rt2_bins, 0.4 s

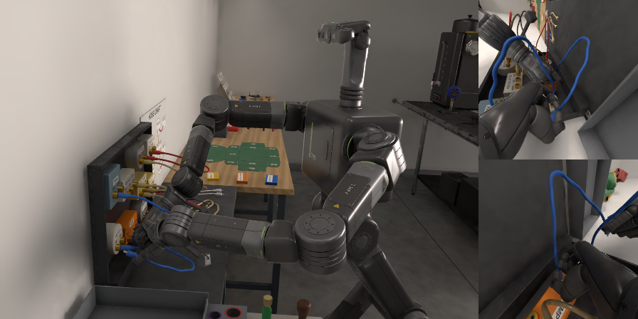R 590 -36 904, 64 -42 -65, 25 91 -34, 0, tips 21 38 106, 19 56 107, 7 45 62, -10 43 56, -22 41 51. L 599 132 946, 69 -18 -70, 26 97 0, 0, tips 17 -37 106, 19 -55 108, 7 -45 63, -10 -43 56, -22 -42 51. Base. Camera 586 1119 1513, -23 -93 -29, -97 22 4

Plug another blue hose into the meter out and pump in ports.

0 128 128 128 128 128 128 238 125 108 139 124 149 138 128 127 135 128 126 134 128 127 133 128 128 128 128 128 128 254 128 128 128 128 128 128 128 128 128 128 128 128 128 128 128 128 128 128
